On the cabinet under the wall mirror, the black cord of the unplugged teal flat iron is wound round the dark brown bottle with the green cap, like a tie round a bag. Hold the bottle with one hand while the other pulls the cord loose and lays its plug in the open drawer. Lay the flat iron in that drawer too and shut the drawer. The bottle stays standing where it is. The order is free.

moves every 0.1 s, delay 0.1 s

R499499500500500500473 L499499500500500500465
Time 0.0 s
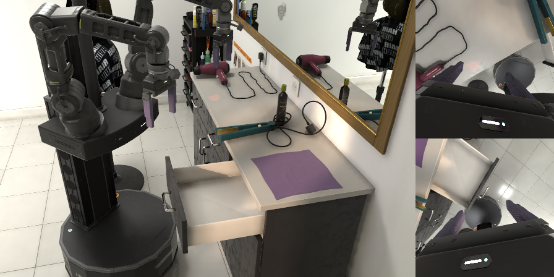C531 R462657543500600500447500415110e379580557 L519668701500600500447500415110e439580685

R501501503500499499500 L501500499499500499500
R505503507500497498500 L504501496498501498500
R512507514500495497500 L509502492497502496500
R520512522499492495500 L516504488495503494500
R527515530499489493500 L522506485493503492500
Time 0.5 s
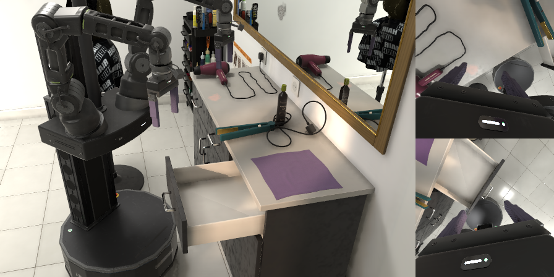C531 R468660550505600500454502411091e382580558 L524669698505600495445499417083e440580686

R531517535499487492500 L526507483491504490500
R533519537499486491500 L527507481491504489500
R533519538499486491500 L527507480491504489500
R533519538499486491500 L527507479490505489500
R534519539500486491500 L527506480490505489500
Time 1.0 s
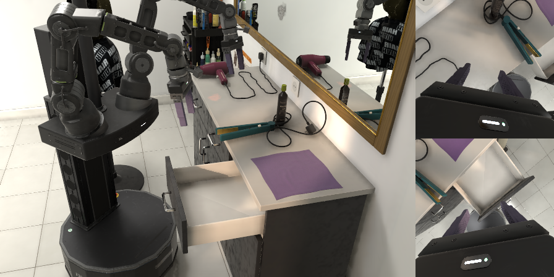C531 R487671570519598500479504402083e393581562 L539674687522595477437496422075e445582688

R534519539500486491500 L527506480491504489500
R534518538499486490500 L527506480491504489500
R534518539499486490500 L527506480490504489500
R533518539500486491500 L526505480490504489500
R533518539500486491500 L526505480490505489500
